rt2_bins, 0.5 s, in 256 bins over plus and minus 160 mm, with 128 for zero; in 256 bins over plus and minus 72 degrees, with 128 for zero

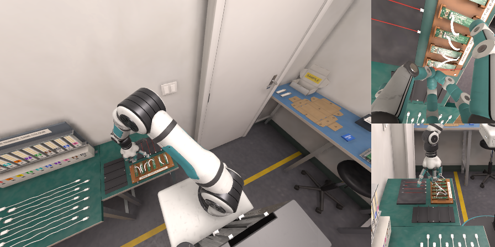R 484 317 917, -6 0 -100, -78 63 5, 0, tips 0 -7 143, 90 -29 145, 6 5 144, -6 5 144, -91 -30 145. Base. Camera 12 158 1731, 58 -26 -77, -40 -92 0

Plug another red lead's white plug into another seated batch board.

0 118 129 99 128 130 159 255 128 128 128 128 128 128 128 128 128 128 128 128 128 128 128 128 128 128
